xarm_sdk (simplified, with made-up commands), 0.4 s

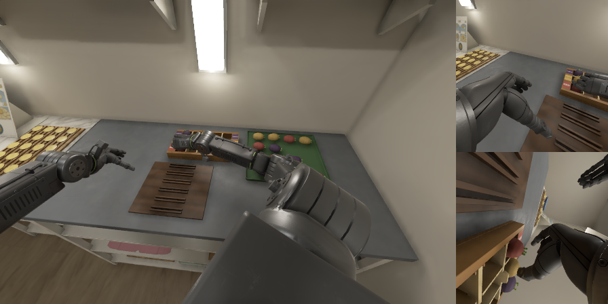R 625 -420 940, 69 -51 -52, 61 79 4, 34, tips 13 7 104, 12 71 105, 6 36 62, -8 33 55, -18 33 49. L 615 -185 1032, -19 -58 -80, -97 22 7, 81, tips 13 10 103, 18 -89 104, 3 -90 105, -11 -90 102, -24 -88 86. Base. Head -54 45. Camera 103 -68 1472, 41 -57 -71, -81 -59 0
right.set_servo_cartesian([625.2, -420.1, 939.5, 175.2, 58.6, 138.0])
right.set_gripper_position(363)
right.move_thumb(13.1, 6.7, 104.3)
right.move_index(12.4, 71.3, 105.4)
right.move_middle(5.6, 36.2, 62.3)
right.move_ring(-8.1, 33.2, 54.8)
right.move_little(-18.0, 33.2, 48.9)
left.set_servo_cartesian([615.1, -184.6, 1031.9, 175.2, -37.1, -100.0])
left.set_gripper_position(850)
left.move_thumb(12.7, 10.4, 103.3)
left.move_index(17.7, -89.1, 104.2)
left.move_middle(3.3, -89.6, 105.2)
left.move_ring(-10.5, -90.1, 102.1)
left.move_little(-23.7, -87.9, 85.7)
base.move(0.0, 0.0, 0.0)
head.move(-54.1, 45.0)

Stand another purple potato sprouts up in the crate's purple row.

right.set_servo_cartesian([541.9, -483.6, 972.4, 152.7, 37.0, 101.3])
right.set_gripper_position(355)
right.move_thumb(13.1, 7.5, 104.3)
right.move_index(12.3, 71.2, 105.4)
right.move_middle(5.6, 36.3, 61.9)
right.move_ring(-8.1, 33.3, 55.0)
right.move_little(-17.7, 32.9, 50.0)
left.set_servo_cartesian([614.3, -184.8, 1032.3, 175.3, -37.1, -100.0])
